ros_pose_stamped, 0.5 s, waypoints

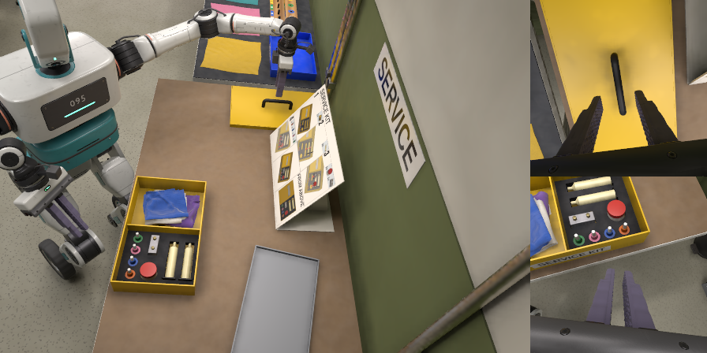R 423 -211 140, 47 15 -87, 30 -95 0, 14. L 379 674 111, 0 0 -100, 67 -74 0, 49. Base. Camera 1079 -418 1131, -34 54 -77, 75 65 13
right_pose: {position: {x: 0.4225, y: -0.2112, z: 0.1395}, orientation: {x: -0.955, y: -0.145, z: -0.254, w: 0.040}}
right_gripper: {position: 0.0137}
left_pose: {position: {x: 0.3791, y: 0.6737, z: 0.1113}, orientation: {x: 0.934, y: 0.358, z: 0.001, w: 0.001}}
left_gripper: {position: 0.0494}
base: {forward: 0.0000, left: 0.0000, turn_left: 0.000}

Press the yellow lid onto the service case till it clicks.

right_pose: {position: {x: 0.4226, y: -0.2111, z: 0.1395}, orientation: {x: -0.955, y: -0.145, z: -0.254, w: 0.040}}
left_pose: {position: {x: 0.3847, y: 0.6743, z: 0.0371}, orientation: {x: 0.932, y: 0.362, z: 0.001, w: 0.001}}
left_gripper: {position: 0.0344}
